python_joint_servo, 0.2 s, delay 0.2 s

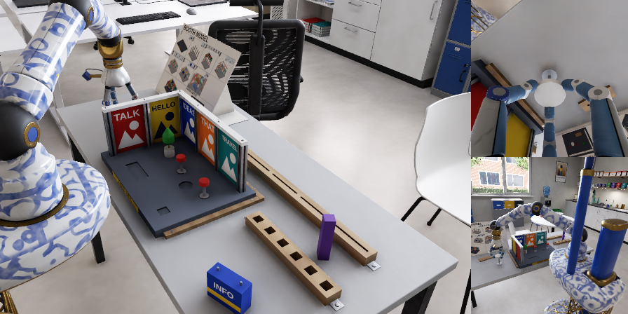R joints -46 58 14 65 -14 58 30, 415 479 96, 1 0 -100, 86 51 1, 46, tips 0 -30 146, 26 15 146, -28 16 146. Torso joints 575. Base. Camera 42 -822 735, 46 71 -54, 85 -53 2
arm.servo_j([-0.809, 1.005, 0.237, 1.141, -0.237, 1.015, 0.525])
arm.gripper.move(0.046)
arm.move_thumb(0.000, -0.030, 0.146)
arm.move_index(0.026, 0.015, 0.146)
arm.move_middle(-0.028, 0.016, 0.146)
torso.move(0.575)
base.move(0.000, 0.000, 0.000)

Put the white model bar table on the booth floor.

arm.servo_j([-0.809, 1.000, 0.237, 1.138, -0.236, 1.022, 0.524])
arm.gripper.move(0.031)
arm.move_thumb(0.000, -0.019, 0.143)
arm.move_index(0.014, 0.008, 0.141)
arm.move_middle(-0.014, 0.009, 0.141)
